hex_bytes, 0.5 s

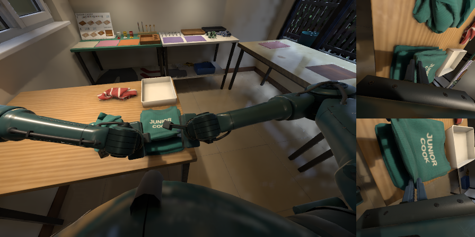R 8 418 321, -31 80 52, -10 -57 82, 8. L -139 418 287, -5 82 57, -18 -57 80, 7. Base. Head -10 46. Camera 1308, 0 72 69, 100 0 0

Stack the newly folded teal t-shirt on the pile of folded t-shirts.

7EC68185A800800800F5F821688858800800800F26800800800800800
